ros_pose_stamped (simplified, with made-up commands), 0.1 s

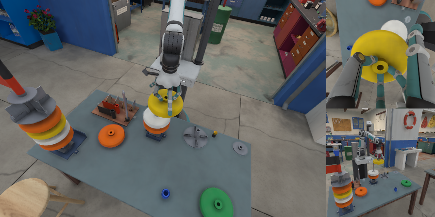R 514 135 428, 0 1 -100, -74 67 0, 33, tips 0 -25 146, 99 -32 141, 14 20 146, -15 20 146, -98 -32 141. Base. Camera 1009 274 913, -65 -19 -74, -37 93 8
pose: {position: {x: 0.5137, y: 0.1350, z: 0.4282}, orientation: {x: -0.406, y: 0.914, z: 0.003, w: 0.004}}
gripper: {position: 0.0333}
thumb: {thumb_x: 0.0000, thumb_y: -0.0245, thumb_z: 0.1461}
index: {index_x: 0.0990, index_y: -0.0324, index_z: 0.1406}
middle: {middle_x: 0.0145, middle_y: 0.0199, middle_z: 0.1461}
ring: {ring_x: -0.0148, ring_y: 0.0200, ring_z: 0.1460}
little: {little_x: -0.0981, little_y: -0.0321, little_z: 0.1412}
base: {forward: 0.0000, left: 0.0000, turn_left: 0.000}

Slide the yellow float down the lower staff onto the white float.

pose: {position: {x: 0.4796, y: 0.1028, z: 0.4316}, orientation: {x: -0.406, y: 0.914, z: 0.002, w: 0.001}}
gripper: {position: 0.0184}
thumb: {thumb_x: 0.0000, thumb_y: -0.0183, thumb_z: 0.1435}
index: {index_x: 0.1005, index_y: -0.0329, index_z: 0.1399}
middle: {middle_x: 0.0111, middle_y: 0.0147, middle_z: 0.1437}
ring: {ring_x: -0.0114, ring_y: 0.0150, ring_z: 0.1440}
little: {little_x: -0.1005, little_y: -0.0322, little_z: 0.1397}
base: {forward: -0.0001, left: 0.0001, turn_left: 0.000}
